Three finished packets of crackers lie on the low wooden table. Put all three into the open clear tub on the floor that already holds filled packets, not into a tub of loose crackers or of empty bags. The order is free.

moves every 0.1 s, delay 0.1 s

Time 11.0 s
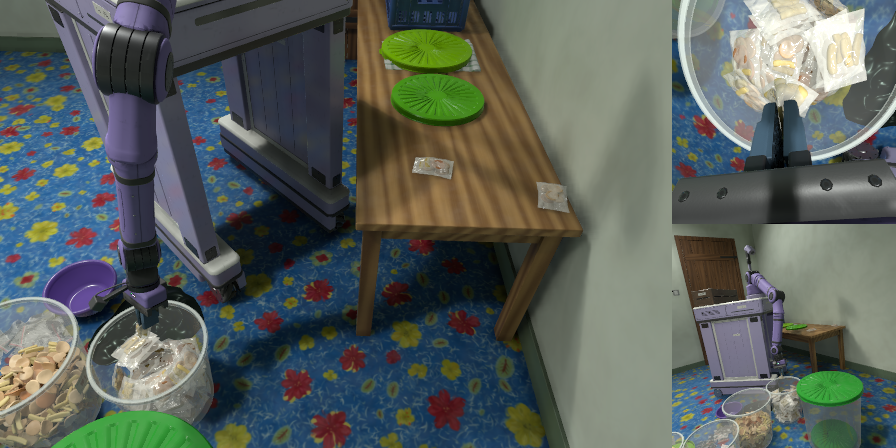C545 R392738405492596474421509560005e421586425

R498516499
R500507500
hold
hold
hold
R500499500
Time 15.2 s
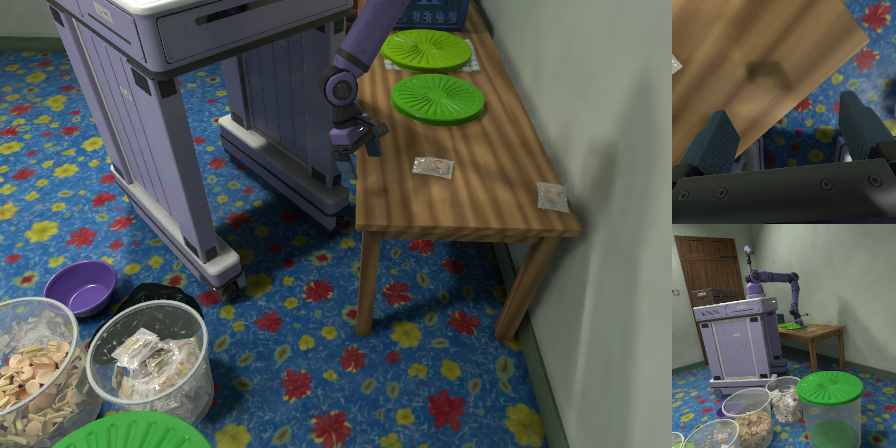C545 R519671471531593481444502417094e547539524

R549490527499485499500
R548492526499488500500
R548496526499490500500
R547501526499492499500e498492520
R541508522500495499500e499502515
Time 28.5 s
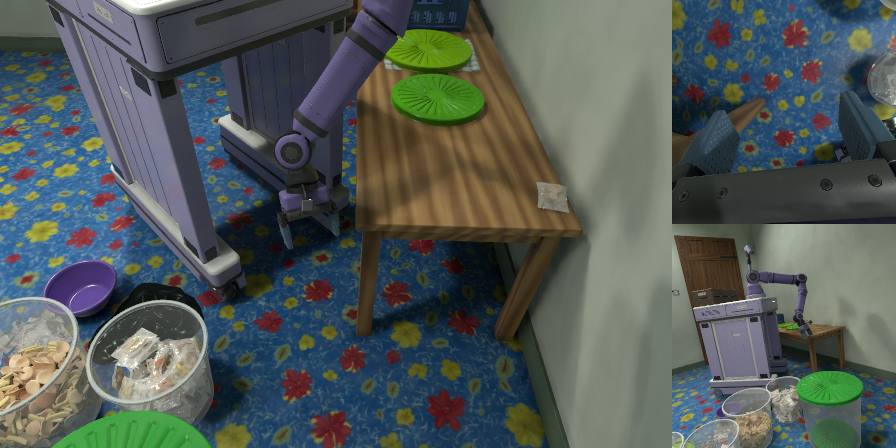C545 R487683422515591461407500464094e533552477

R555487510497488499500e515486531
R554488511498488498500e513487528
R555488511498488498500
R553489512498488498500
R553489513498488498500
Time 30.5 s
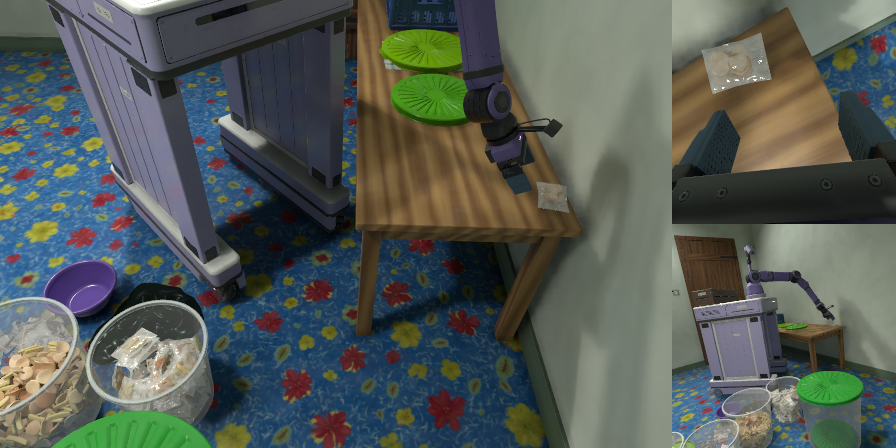C545 R609666453556581481468500405094e545539511

R548508518500497499500
R540512516500498499500
R529516511
R516516506
R506512501
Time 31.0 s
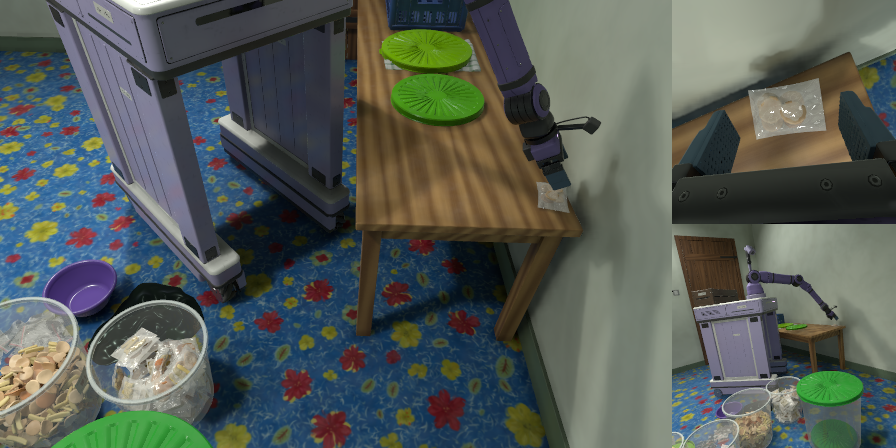C545 R630671462558580484473500404094e541552499

R501506500
R499502500
hold
hold
hold
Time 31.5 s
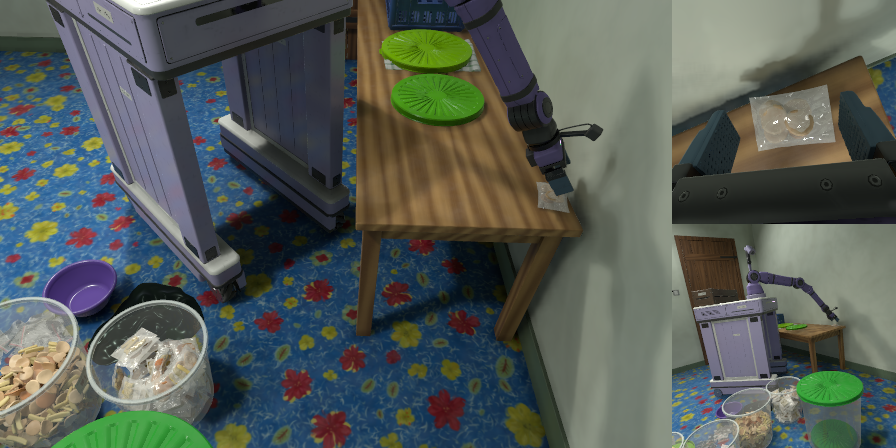C545 R634676463558580484473500404094e539557493

hold
R498499500
R498498500
R498498500
hold
hold
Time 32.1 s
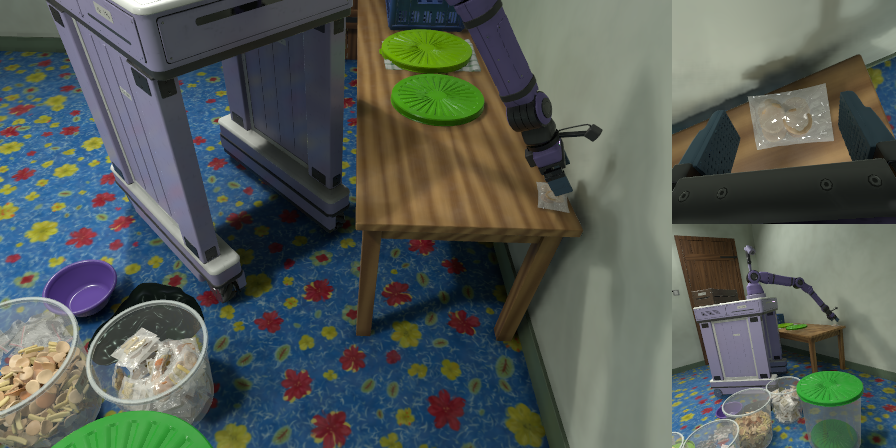C545 R633676462558580484473500404094e539557494

hold
R499504501
R499511501
R498516500
R499518499500499500500
R500516500
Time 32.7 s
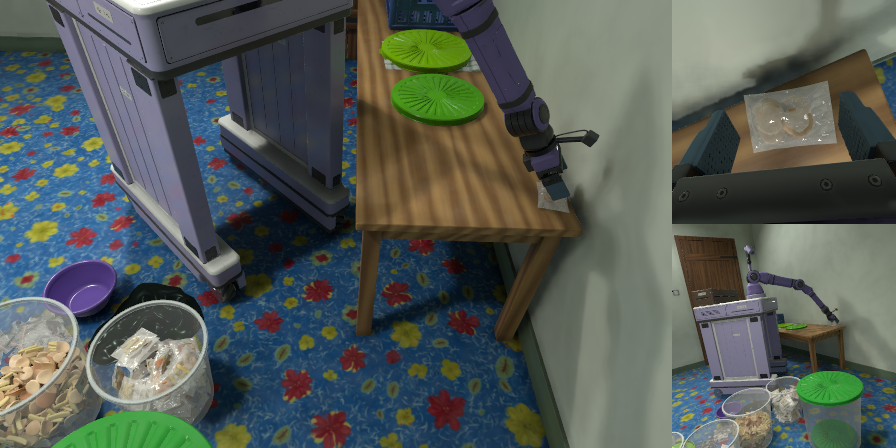C545 R633680463558580484473500404094e536563491

R499512498
R499509500
R498506499
R499502500
hold
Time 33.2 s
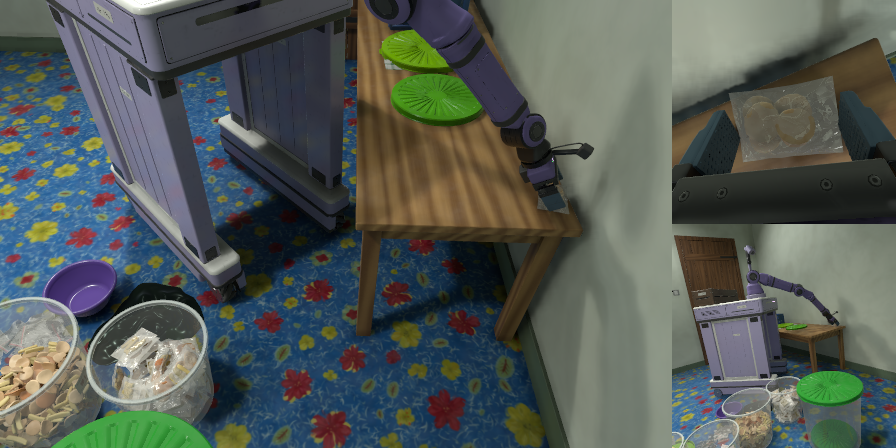C545 R633687462558580485474500404094e529575485

hold
R500498501499500500490
R500498501499500500490
R499498501500500500490
R499499500500500500490
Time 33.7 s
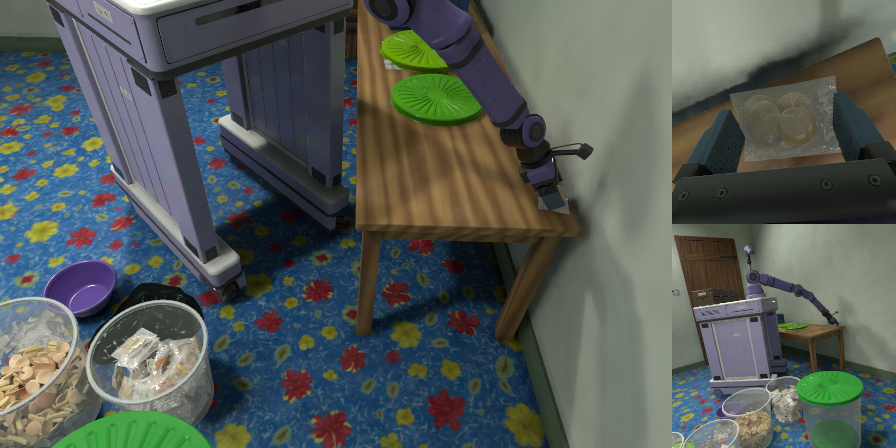C545 R633688463558580484474500403084e529576485

R499499500500500499490
R499499500500500500490
R499498501500500500490
R499499500500501500490
R500498501500500500490
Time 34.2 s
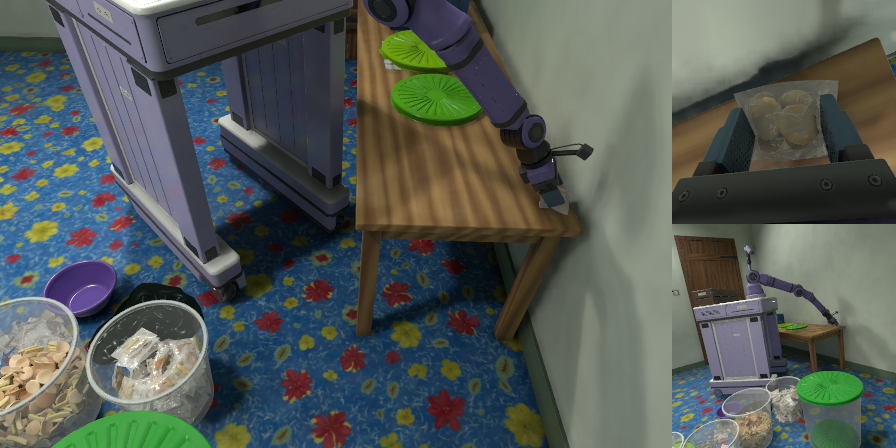C545 R633688462558580484474500404063e529576485

R499499501500500500490
R499498500500500500490
R499498501500500500490
R499499500500500500490
R499499501500500500490
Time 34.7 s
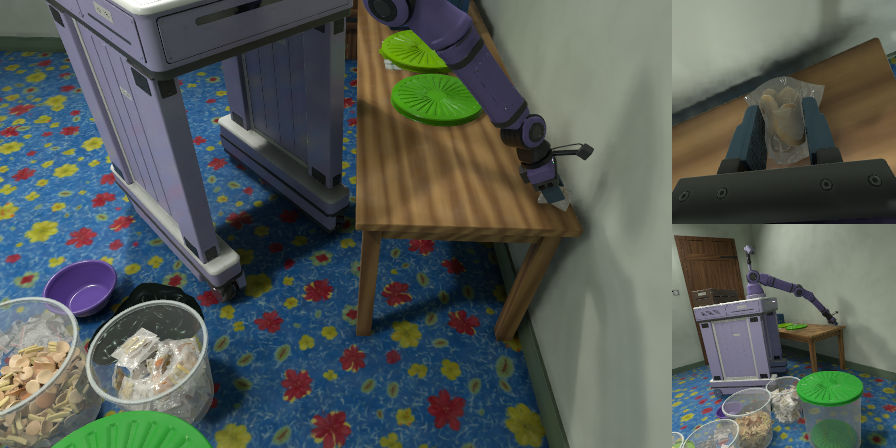C545 R633688462558580484473500404034e529576485

R499499500500500499490
R499498501500500499490
R499498501500500500490
R499498500500500500495
hold
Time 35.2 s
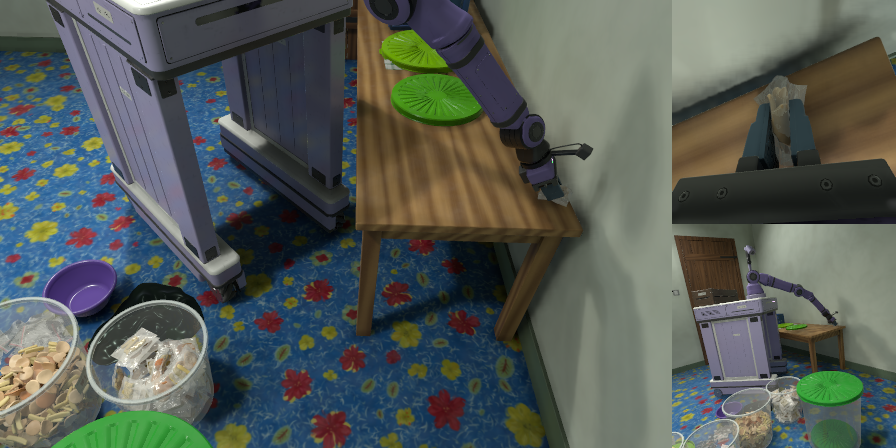C545 R633688463558580484474500404014e529576485

hold
hold
R499498501500500500497
hold
hold
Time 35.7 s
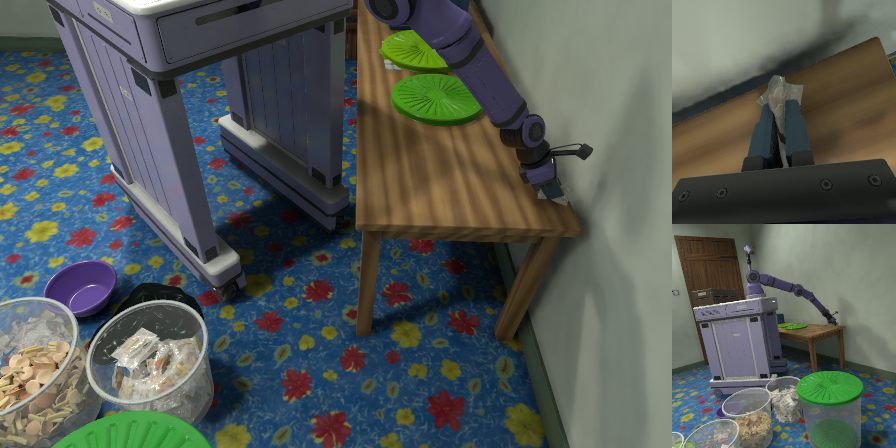C545 R633687463558580484474500404008e529576485

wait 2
R498491500500500500496
R497486501
R494489502e518472520
R491492499e519477531
R492489497e516481529
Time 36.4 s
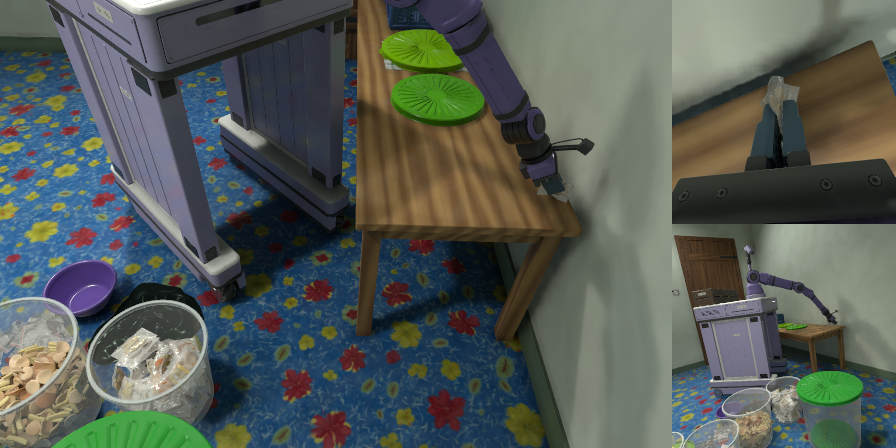C545 R632684463558580484474500404004e534567489

R493488496500500500509e511485521
R493490496
R492491497500501500509
R492492497
R492492498
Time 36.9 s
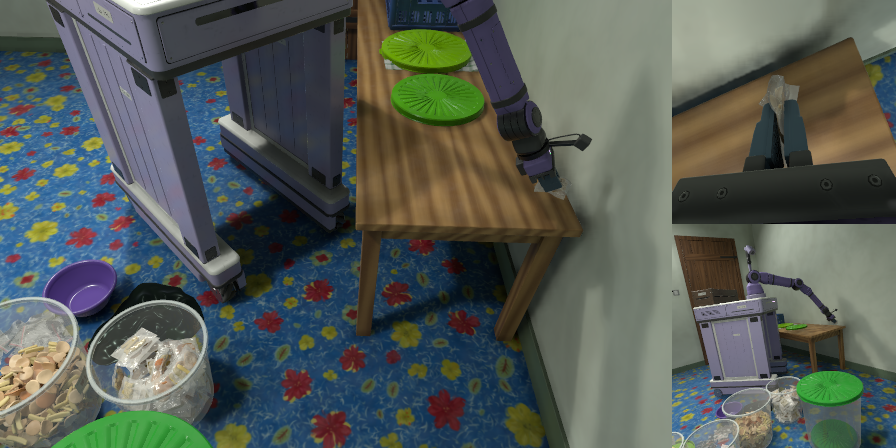C545 R628680460558580485473501404006e540559501

R484491494
R468487489500502501500
R455486482500504501500
R449489479500505501500
R448493479500507502500e504485510
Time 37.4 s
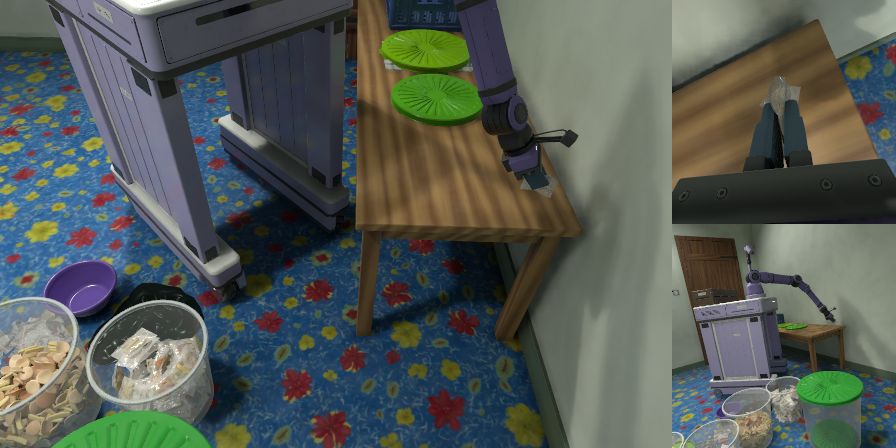C545 R618674456557580483471501404006e544548508

R447496481501508502500e503489508
R447498481501509502500
R447501481501510503500
R447502482501511503500
R446503481501512502500
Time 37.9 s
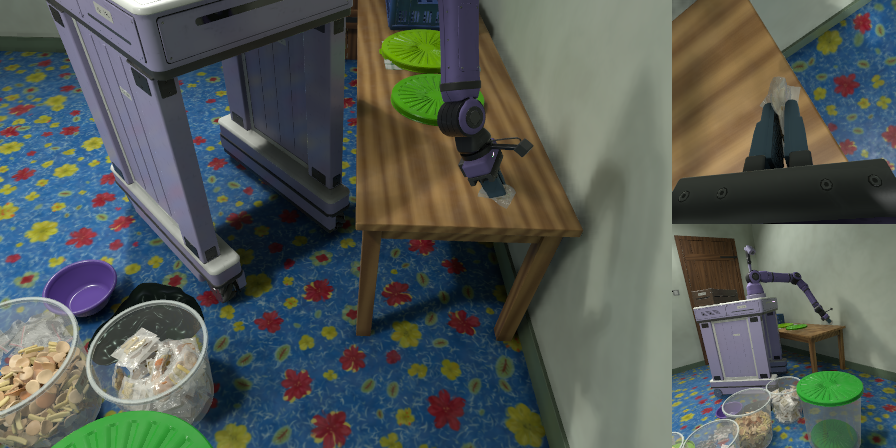C545 R587672444551582475456500410006e545542511

R447503482502512502500e498501492
R447504483502512503500
R447505484502512503500
R447506484502512502500
R445507484502512502500
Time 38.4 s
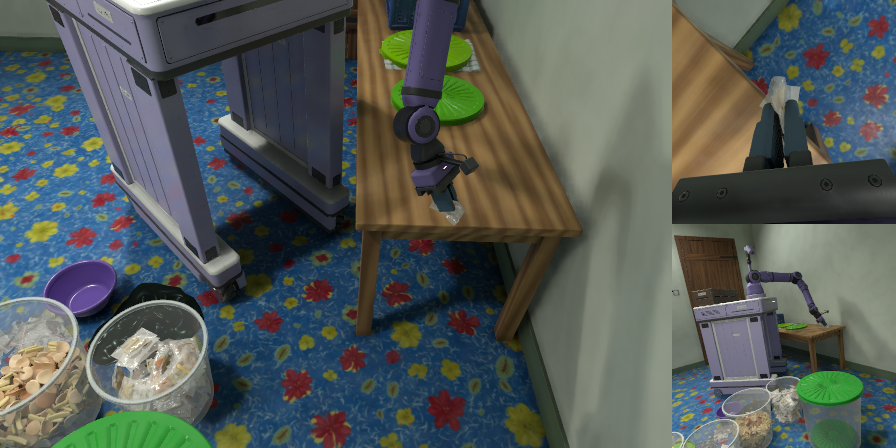C545 R558674434541585467437501423006e544542505

R446507485502512502500
R446507486502512502500e494509481
R446508486502512502500e493510480
R446508486502512502500e491510476
R446508487502512501500e489510474
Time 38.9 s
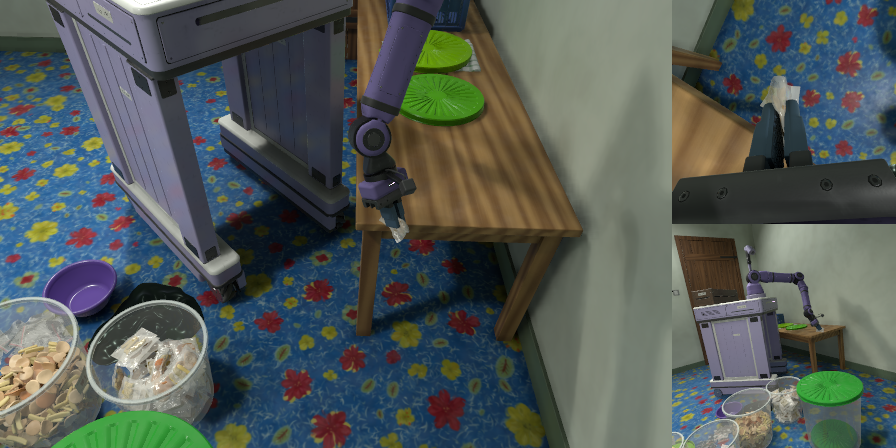C545 R532678427531588463422501437006e541546495

R445509488502512501500e488511472
R446509489502512502500e486511471
R446510489503512502500e484512470
R447511489503512501500
R446511489502512501500
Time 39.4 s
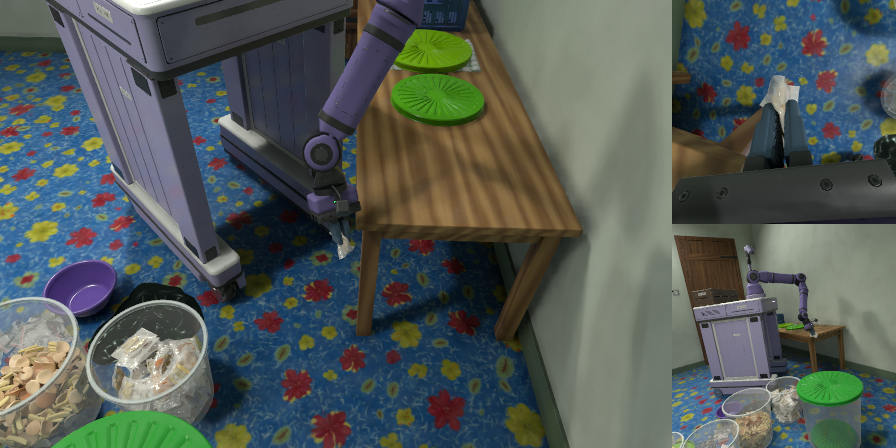C545 R503683420520590461410501456006e534551479

R446511490502512501500
R447512491503512501500e476514468
R447513491503512501500
R446514491503512501500
R448514491502512500500
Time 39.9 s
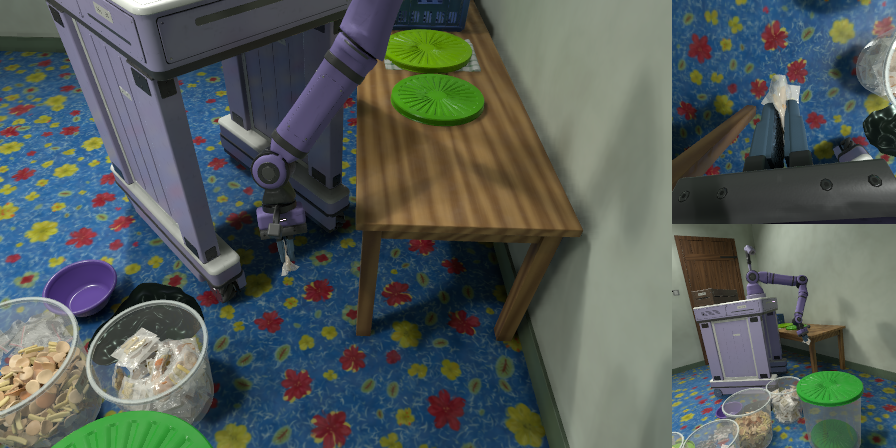C545 R474690414509592462402501478006e522559461

R447515492502512500500e466517470
R447516493503512500500e464517471
R449517493503512500500e458512467
R450519493502512501500e453511466
R449521493502512500500e452514471
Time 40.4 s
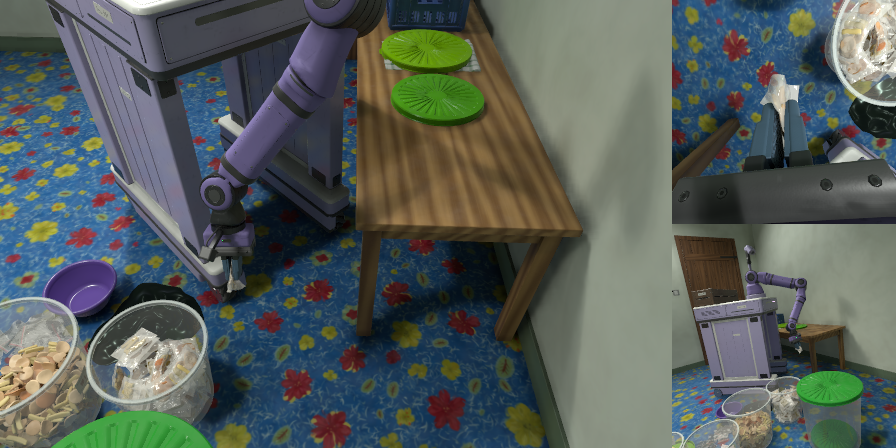C545 R443699409500594467400501503006e502567443

R451522493502511500500
R450524493502510500500
R453526494502509500500
R456529495502507500500
R457533495501506500500e451529495
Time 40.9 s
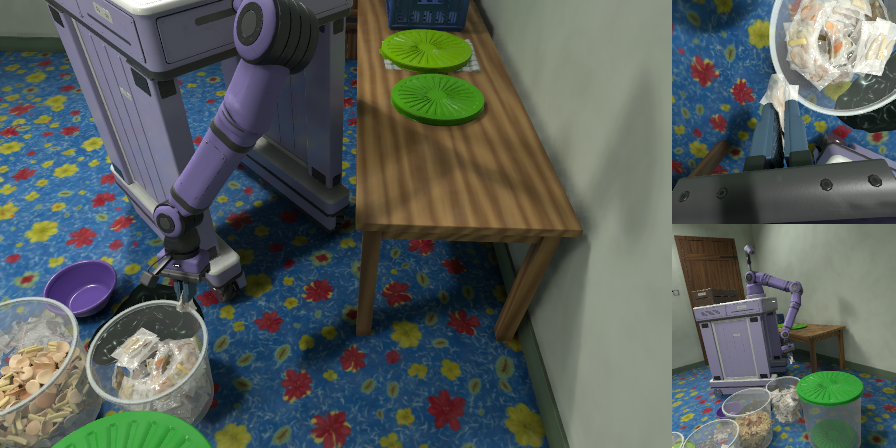C545 R416713405494596471403500523006e475577430

R461536496501505500500e453532502
R468539496500504500500
R475539498e450528506
R484533499500501500500e442515500
R490527499e434506498
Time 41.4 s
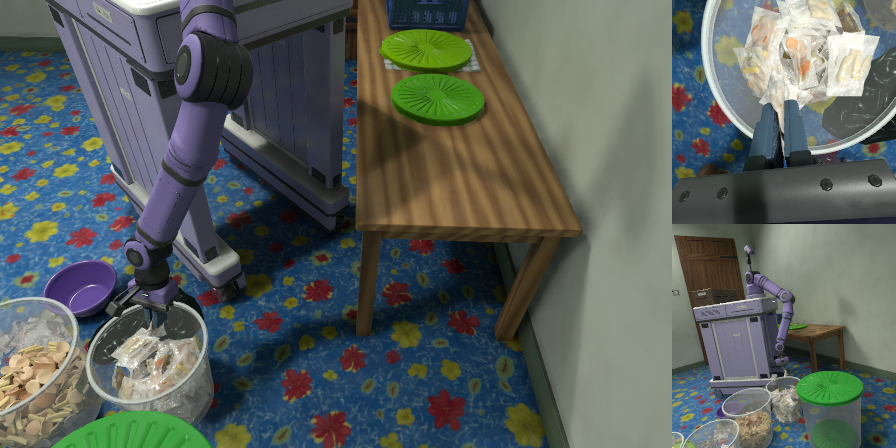C545 R397734403491596474405500531006e448593430

R494521499e435502500
R497513499499500500500e446501503
R499505499e469500502
R500500500500500500500
hold
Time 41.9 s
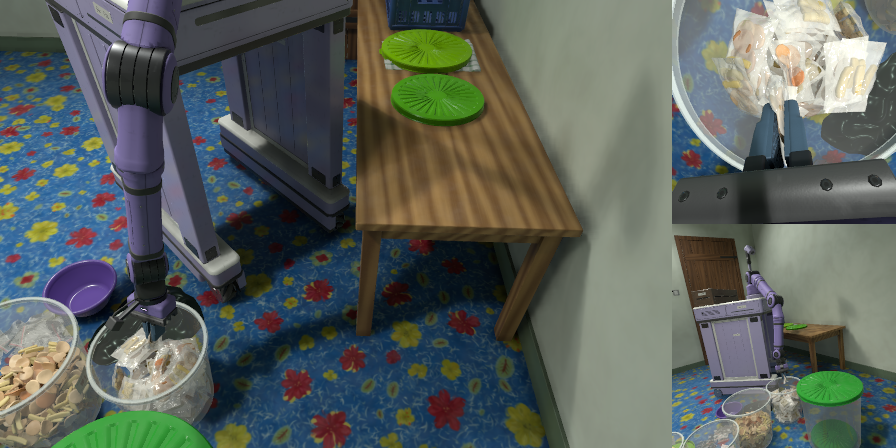C545 R395745403491596474405500531006e420595430

hold
hold
hold
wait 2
R502499501
hold
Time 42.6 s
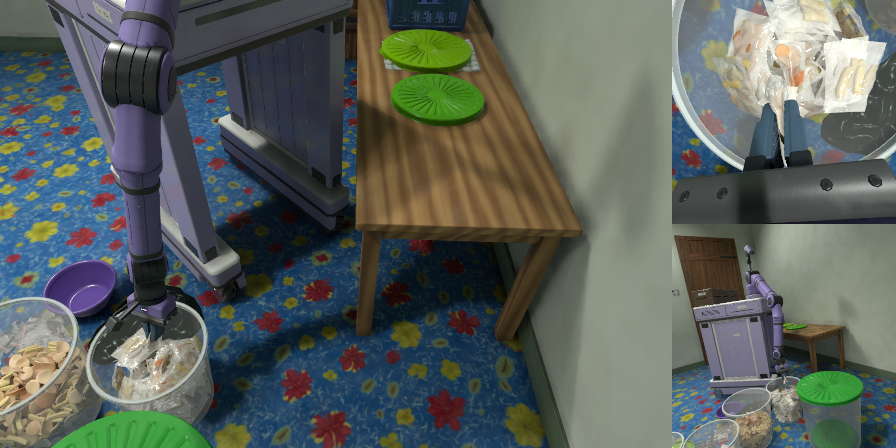C545 R395745403491596474405500531006e419595430

hold
hold
R500498500500500500534
hold
hold
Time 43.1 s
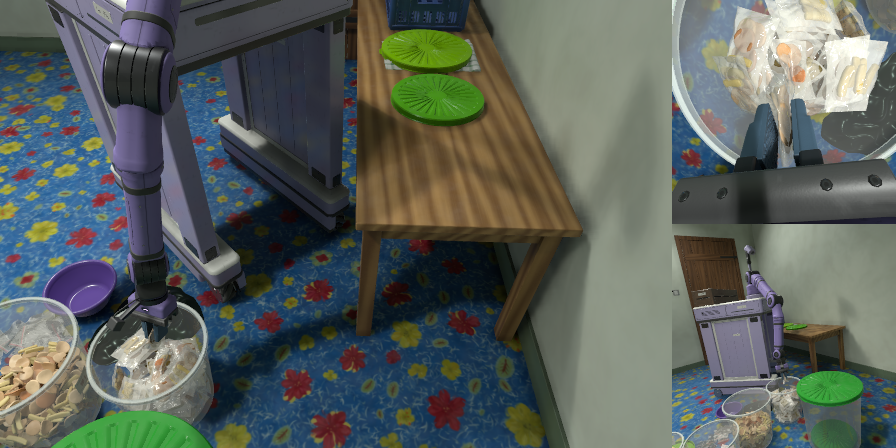C545 R395745403491596474405500531027e420595430

hold
R500496500499500500540
R500489500499500500540
R500478500498500500533
R500466499496500501500
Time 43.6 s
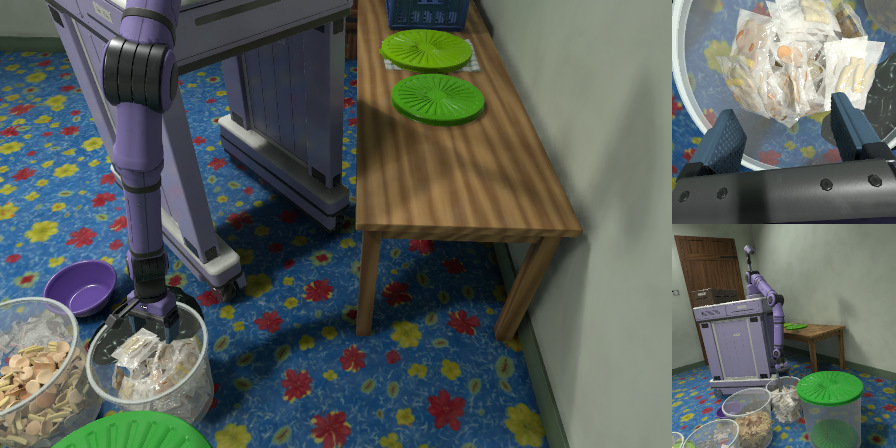C545 R395742403491596473405500531091e421593429

R500458498495500501500
R499453496493500501500
R499455496493500501500e526467486
R499462496495500501500e529476491
R499471497497500501500e524482494
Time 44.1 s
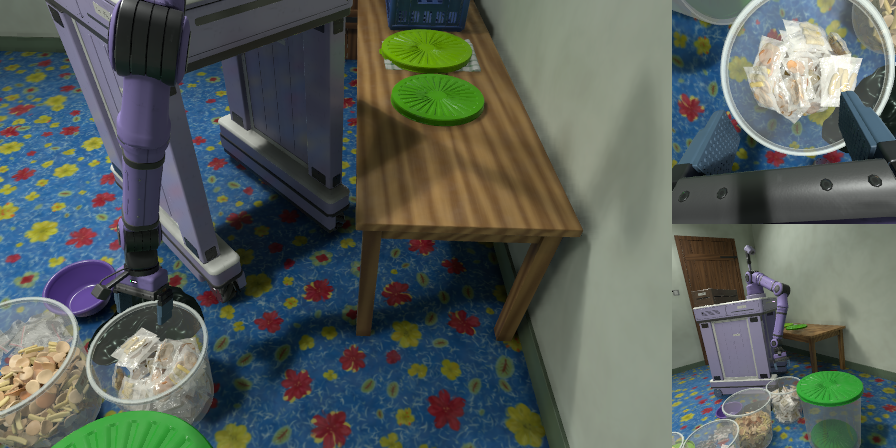C545 R395719401490592463405502531094e432575420

R499479498
R500488499
R500494499
hold
hold
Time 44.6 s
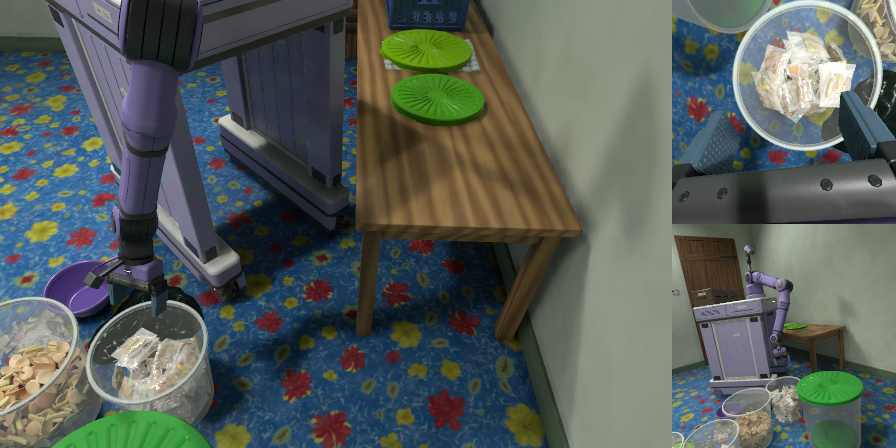C545 R394712400489592461405502531094e438568417

R500499501
hold
R499499501
hold
hold
hold
